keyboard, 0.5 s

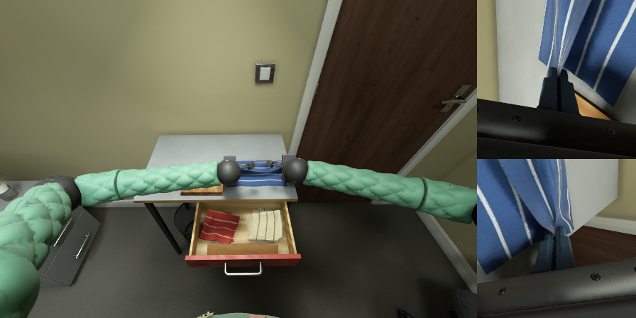R 203 673 593, 0 71 70, 0 -70 71, 2. L -35 662 573, 0 71 70, 0 70 -71, 2. Base. Head 0 46. Camera 1515, 0 72 69, 100 0 0

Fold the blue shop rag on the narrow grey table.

R> a4 f13 s26 i4 x2 L> a4 f18 s26 i4 x2
